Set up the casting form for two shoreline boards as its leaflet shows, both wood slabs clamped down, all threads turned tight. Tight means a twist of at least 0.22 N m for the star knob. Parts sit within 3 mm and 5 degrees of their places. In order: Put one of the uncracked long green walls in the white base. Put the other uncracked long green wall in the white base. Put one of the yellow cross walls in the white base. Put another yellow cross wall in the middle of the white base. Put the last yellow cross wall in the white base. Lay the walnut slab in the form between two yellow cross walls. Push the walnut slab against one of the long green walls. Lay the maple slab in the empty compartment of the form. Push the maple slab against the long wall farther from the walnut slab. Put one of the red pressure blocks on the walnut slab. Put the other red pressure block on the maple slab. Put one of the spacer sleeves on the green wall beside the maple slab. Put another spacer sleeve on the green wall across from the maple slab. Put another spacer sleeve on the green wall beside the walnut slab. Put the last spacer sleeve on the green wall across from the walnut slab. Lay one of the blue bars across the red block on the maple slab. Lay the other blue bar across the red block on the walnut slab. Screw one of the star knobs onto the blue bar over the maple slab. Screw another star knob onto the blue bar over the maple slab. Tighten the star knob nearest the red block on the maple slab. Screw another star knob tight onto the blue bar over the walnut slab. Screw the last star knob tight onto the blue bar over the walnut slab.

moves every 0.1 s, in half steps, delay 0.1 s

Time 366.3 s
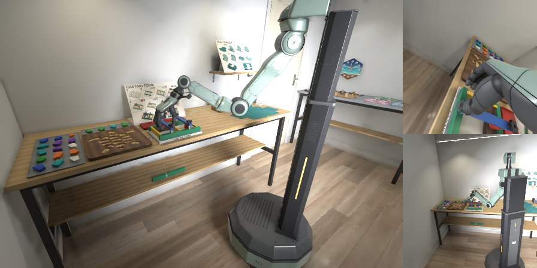C523 R454598508501600500411501454043t527523649i531585650m508585650r487548579e558573525

R474500521t494509499
R484498532t492505499
R494500534t490499500
R499504527t489494501
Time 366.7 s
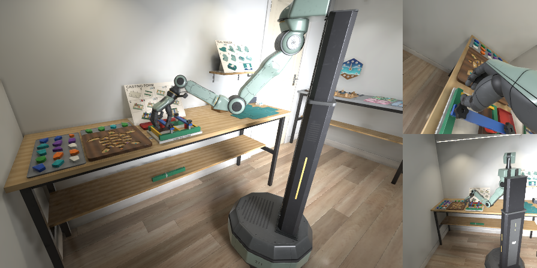C523 R450598511500600500411500455028t525538647i531585650m508585650r487548579e556571527

R500504512t491489502
Rt495488502
R502502502t498487502
R505502503t501487502
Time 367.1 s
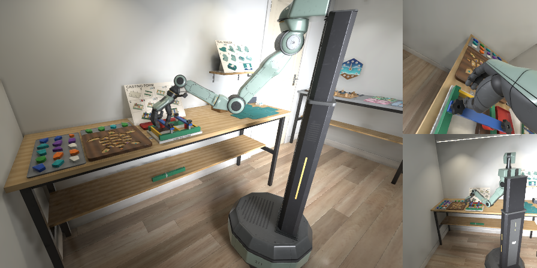C523 R450598513500600500411500454034t513532648i531585650m508585650r487548579e555570528

R512502512t504489501
R522502518t506489501
R529504515t507489501
R534504506t508489502
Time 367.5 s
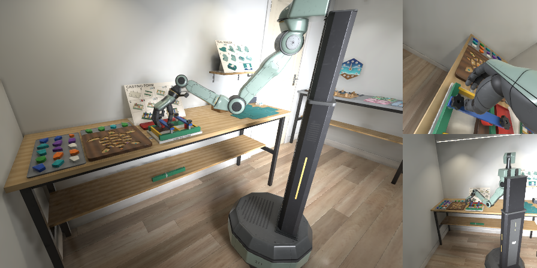C523 R453598516500600500411500454040t513526648i531585650m508585650r487548579e558572529

R531502492t509493502
R523500481t509499501
R513500475t506503500
R503500473t503506499
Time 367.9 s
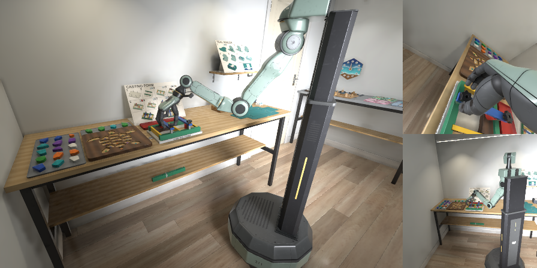C523 R458598514500600500411500454049t522517650i531585650m508585650r487548579e561575528

R493502475t501508499
R484500479t499509499
R475500487t497509499
R469498496t496511499
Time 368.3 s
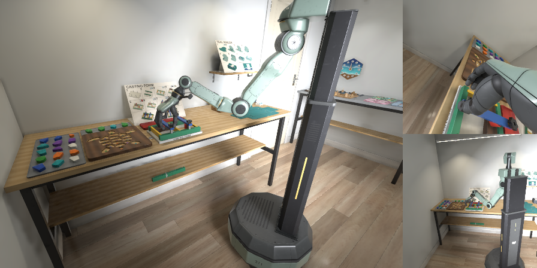C523 R457598508501600500411501454045t525521649i531585650m508585650r487548579e561574526

R469498510t494509499
R474500521t491508499
R484500532t489503499
R497502537t489497500
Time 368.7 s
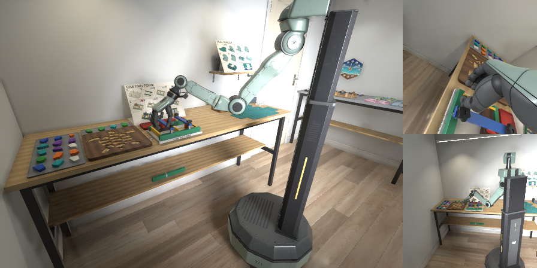C523 R451598509501600500411501455030t524536647i531585650m508585650r487548579e556571526

R509504535t492492501
R518504527t495489502
R528502517t499487502
R531502504t502488502
